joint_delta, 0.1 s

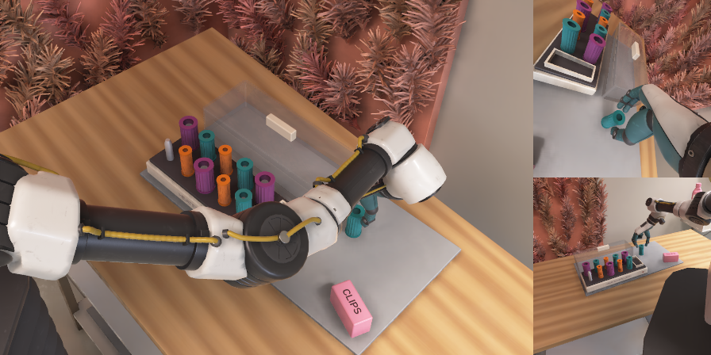R joints 20 55 48 86 -69 -71, 392 -619 895, 0 0 -100, 87 49 0, 38, tips 15 20 124, 23 73 126, 6 73 125, -10 41 66, -21 39 60. Torso joints 453. Base. Camera -393 -491 1875, 66 3 -75, 5 -100 1

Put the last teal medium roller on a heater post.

R512490481490501486492t500504500i500495500m500495500l500500499 B500500500
